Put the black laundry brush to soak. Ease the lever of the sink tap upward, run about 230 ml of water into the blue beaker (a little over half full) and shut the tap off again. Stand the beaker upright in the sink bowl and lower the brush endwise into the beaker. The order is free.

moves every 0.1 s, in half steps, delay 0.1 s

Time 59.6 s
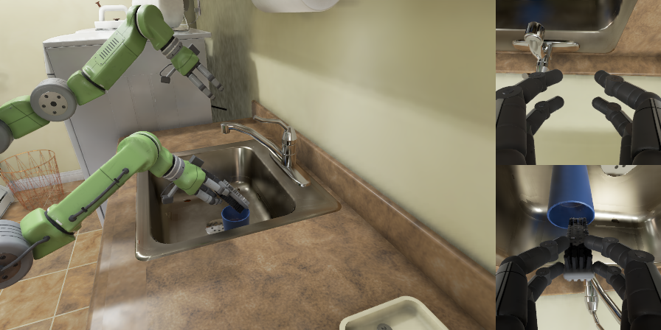C529 R476609411559571538448497585017t518483645i518516645m482525647r482475646e383590340 L471551467561577519469500595036t518526647i518474647m482474646r482526647e373544428

Rt500511495i500485492
Rt500505498i500493497r500526490
Rt500497501i500503502m500483494r500517494
Rt500491504i500512506m500493499r500507499
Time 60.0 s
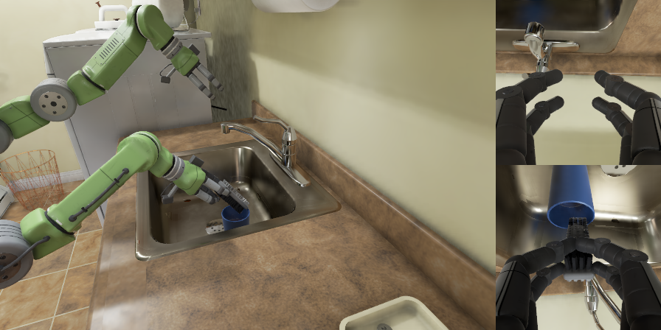C529 R476609411559571538448497585000t518492641i518504639m482524646r482476646e383590340 L471551467561577519469500595036t518526647i518474647m482474646r482526647e373544428

R498494498498500502500t500489504i500514505m500496499r500504499
R500488498497500506500t500498501i500504502m500487497r500513497
R504478501492500511500t500509496i500488495m500477492r500523492
R506472501490500515500t501513494i500482491m500473489r500527489
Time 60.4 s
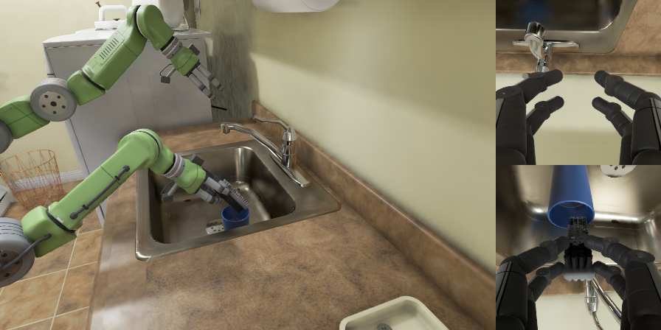C529 R475608411559572538448497586016t518483645i518515644m482525647r482475646e384589340 L471551467561577519469500595036t518526647i518474647m482474646r482526647e373544428

R506468501487500521500i500487493
R508470499485500522500t500504499i500494498r500526490
R510474499483500524500t500498501i500502502m500482494r500518494
R508480499483500524500t500491504i500511505m500492498r500508498
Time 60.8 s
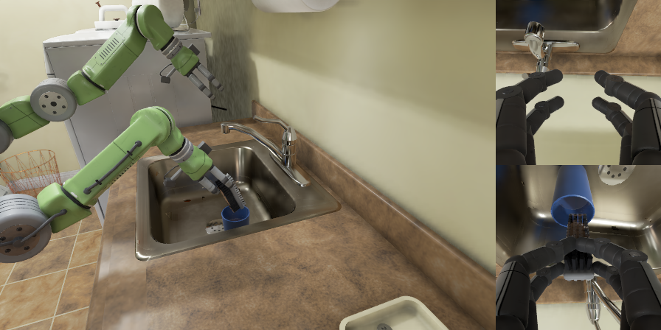C529 R477602412547583530449498586000t519492641i518504640m482524646r482476646e392579347 L471551467561577519469500595036t518526647i518474647m482474646r482526647e373544428

R508482501485500524500t500489504i500514505m500496499r500504499
R508484499487500522500t500497501i500504501m500487496r500513496
R506486499490500517500t500509496i500489495m500477492r500523492
R502492498493502509500t500513494i500482491m500473489r500527489
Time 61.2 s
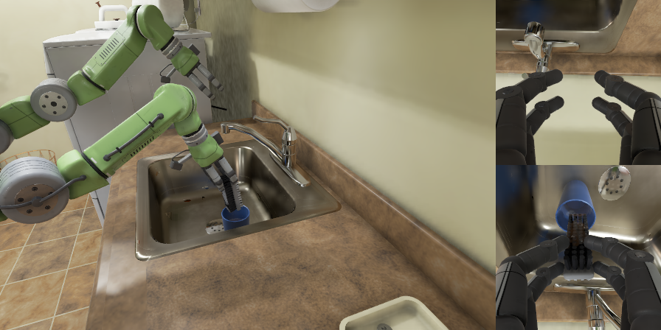C529 R479599412531593519449499586016t519483645i518515645m482525646r482475646e402563353 L471551467561577519469500595036t518526647i518474647m482474646r482526647e373544428

Rt500509496i500487494r500527490
R497496496500500502500i500494498m500474490r500526490
R497498496t500498501i500502501m500482494r500518494
Rt500492503i500512504m500492498r500508498
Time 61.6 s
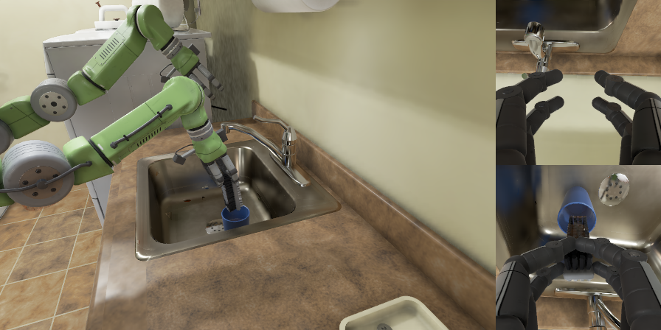C529 R480599412527595516449500586000t519492641i518504640m482524646r482476646e404558355 L471551467561577519469500595036t518526647i518474647m482474646r482526647e373544428

Rt500490504i500515505m500496499r500504499
Rt500495502i500508503m500491498r500509498
Rt500506498i500493497m500481494r500519494
Rt500513495i500481492m500473490r500527490
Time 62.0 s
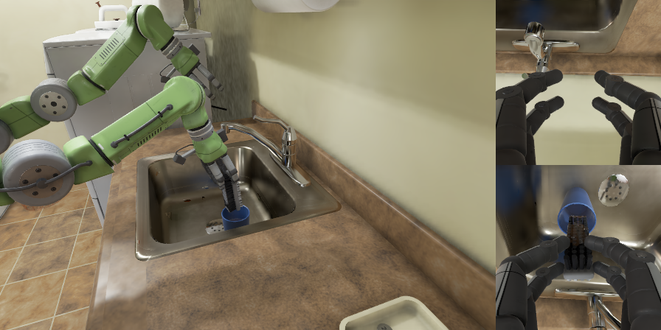C529 R480599412526595516449500586016t519483645i518515644m482525646r482475646e404557355 L471551467561577519469500595036t518526647i518474647m482474646r482526647e373544428

Rt500511495i500484493
Ri500492497
Rt500499501i500501501m500481494r500519494
Rt500492503i500511505m500491498r500509498
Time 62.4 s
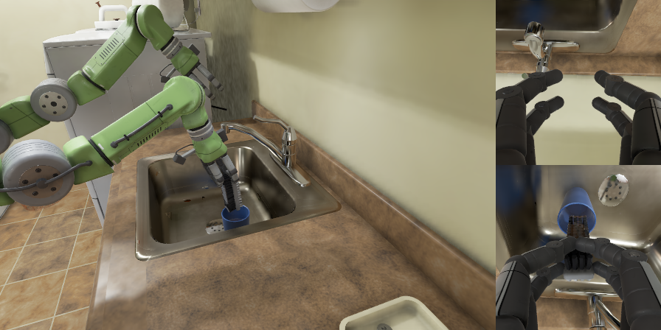C529 R480599412526595516449500586000t519492642i518504640m482524646r482476646e404557355 L471551467561577519469500595036t518526647i518474647m482474646r482526647e373544428

Rt500489504i500515505m500496499r500504499
Rt500495501i500507502m500489497r500511497
Rt500507497i500491496m500479493r500521493
Rt500513494i500482491m500473489r500527489
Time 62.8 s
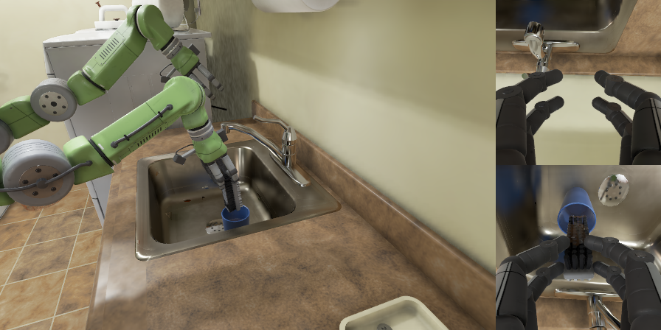C529 R480599412526595516449500586017t519483645i518516644m482525647r482475646e404557355 L471551467561577519469500595036t518526647i518474647m482474646r482526647e373544428

Rt500510496i500485494
Ri500493497r500526490
Rt500499501i500501501m500480493r500519493
Rt500492504i500511505m500491498r500509498
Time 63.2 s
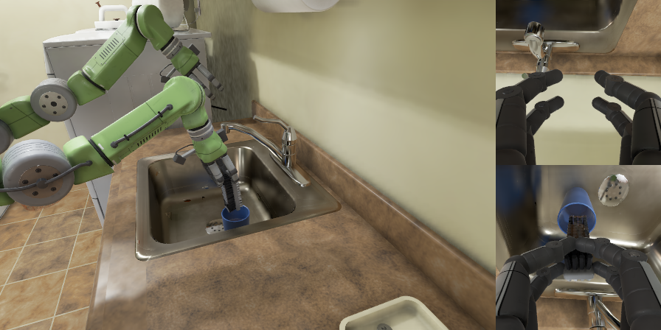C529 R480599412526595516449500586000t519492641i518504640m482524646r482476646e404557355 L471551467561577519469500595036t518526647i518474647m482474646r482526647e373544428

Rt500489504i500515505m500496499r500504499
Rt500496501i500506502m500488497r500512497
Rt500508496i500490495m500478492r500522492
Rt500513494i500482492m500473489r500527489
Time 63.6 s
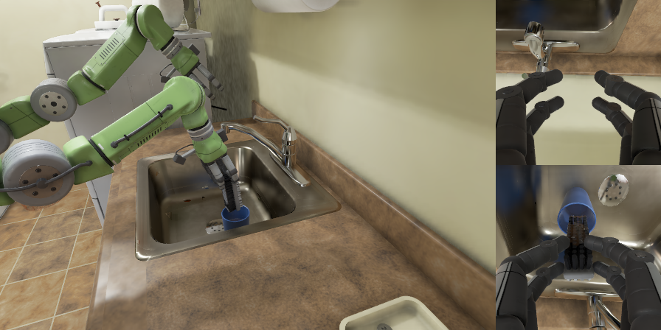C529 R480599412526595516449500586016t519483645i518515644m482525647r482475646e404557355 L471551467561577519469500595036t518526647i518474647m482474646r482526647e373544428

Rt500510496i500486494r500527490
Rt500504499i500494498r500526490
Rt500497502i500504502m500484495r500516495
Rt500490504i500513505m500494499r500506499
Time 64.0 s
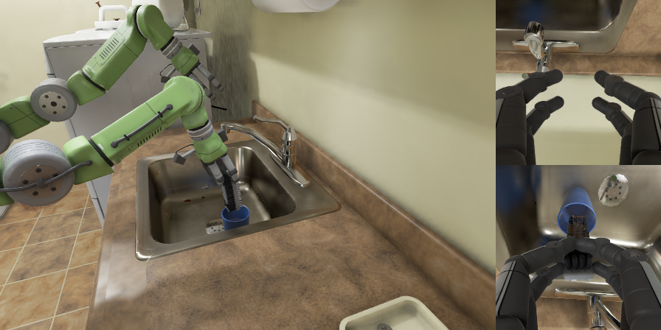C529 R480599412526595516449500586000t519492642i518504640m482524646r482476646e404557355 L471551467561577519469500595036t518526647i518474647m482474646r482526647e373544428

R499508496t500490503i500514505m500496499r500504499
R501518496t500499500i500502501m500486496r500514496
R501528496t500510496i500487494m500476491r500524491
R501534496t500513495i500482492m500473490r500527490
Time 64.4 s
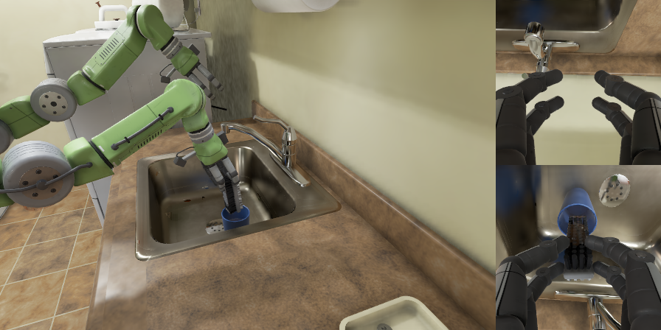C529 R480601412526595516449500586016t519483645i518515645m482525647r482475646e404558355 L471551467561577519469500595036t518526647i518474647m482474646r482526647e373544428

R499540496t500508496i500488494m500473489
R498542498i500494498m500474490r500526490
R498542498t500497501i500503501m500482494r500517494
R498540498t500491504i500512505m500493498r500507498
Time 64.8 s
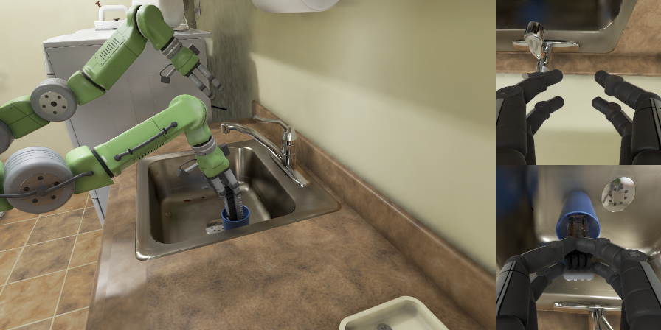C529 R480610412526595516449500586000t519492641i518504640m482524646r482476646e404561354 L471551467561577519469500595036t518526647i518474647m482474646r482526647e373544428

R498538498t500490504i500515505m500496499r500504499
R498536498t500495502i500508503m500492498r500509498
R498528498t500494501i500508502m500496499r500504499
R496520497t500486501i500514502m500506500r500494500
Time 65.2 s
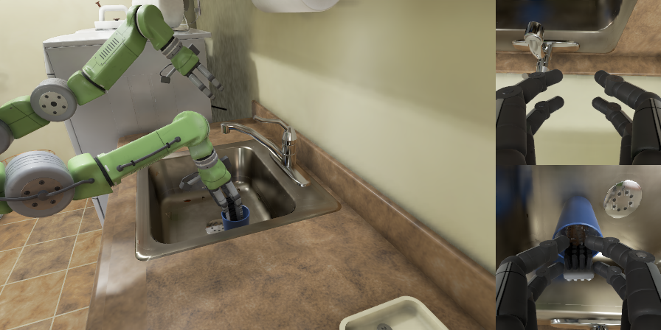C529 R481618412526595516449500586017t519483645i518515644m482525646r482475646e404563354 L471551467561577519469500595036t518526647i518474647m482474646r482526647e373544428

R496510497t500481501i500520502m500512500r500488500
Rt500485501i500517501m500513500r500487500
R499498496m500509500r500492500
Rt500497500m500504500
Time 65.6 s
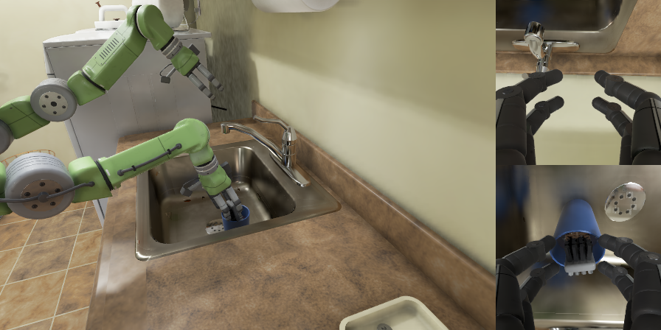C529 R481622412526595516449500586053t519465647i518534647m482534647r482465646e403564354 L471551467561577519469500595036t518526647i518474647m482474646r482526647e373544428

Rm500501500
hold
hold
R495488495t500495500i500506500m500505500r500494500
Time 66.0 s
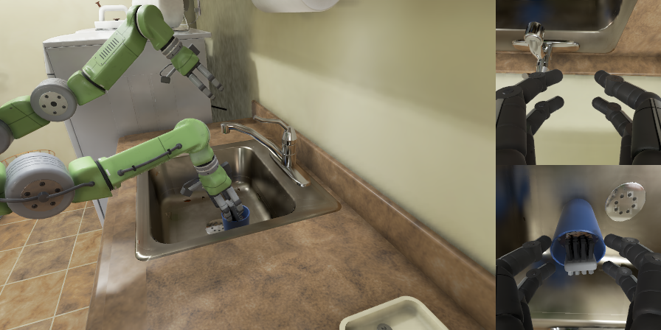C529 R481622412526595516449500586060t519462647i518538647m482538646r482462646e404563354 L471551467561577519469500595036t518526647i518474647m482474646r482526647e373544428

R491476493t500492500i500508500m500507500r500492500
R485462490500500498500
R478452487503500496500t500497500m500504500
R468446480505500493500
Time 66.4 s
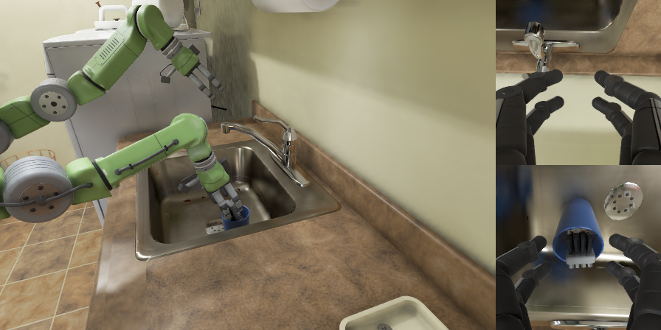C529 R479618411527595516449500586073t519455647i518544647m482544647r482456646e402566353 L471551467561577519469500595036t518526647i518474647m482474646r482526647e373544428

R459444474508500487500
R448442467511500481500
R440440462513500478500
R444446466513500478500
